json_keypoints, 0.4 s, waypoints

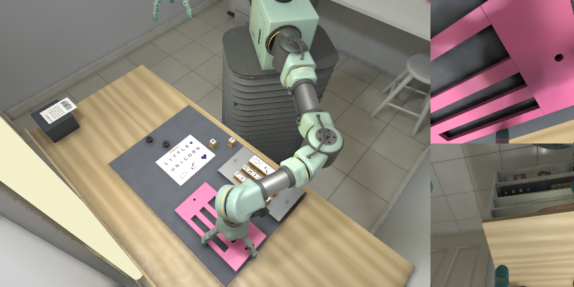R 423 -158 236, 0 0 -100, 0 100 0, 142, tips 0 -82 147, 71 41 147, -71 41 147. L 310 710 23, 0 0 -100, -63 78 0, 142, tips 0 86 144, 77 -44 143, -75 -43 144. Base. Camera 383 967 882, -6 -57 -82, -99 13 -1
{"right": {"points": [423.2, -157.8, 356.1, 423.0, -239.0, 236.2, 422.9, -76.9, 236.1], "thumb": [0.0, -81.8, 146.7], "index": [70.7, 40.8, 146.7], "middle": [-70.7, 40.8, 146.7]}, "left": {"points": [310.4, 710.0, 143.0, 259.1, 772.9, 23.0, 360.9, 646.7, 22.9], "thumb": [0.0, 85.7, 144.1], "index": [77.0, -44.0, 142.7], "middle": [-75.1, -43.2, 143.8]}, "base": [0.0, 0.0, 0.000]}

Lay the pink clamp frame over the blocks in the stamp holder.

{"right": {"points": [423.3, -157.8, 356.1, 423.2, -238.8, 236.1, 423.1, -76.7, 236.1]}, "left": {"points": [310.5, 710.0, 142.9, 260.1, 771.9, 22.8, 360.4, 647.4, 22.9], "thumb": [0.0, 76.6, 146.4], "index": [59.5, -34.6, 148.8], "middle": [-58.0, -33.7, 149.8]}}
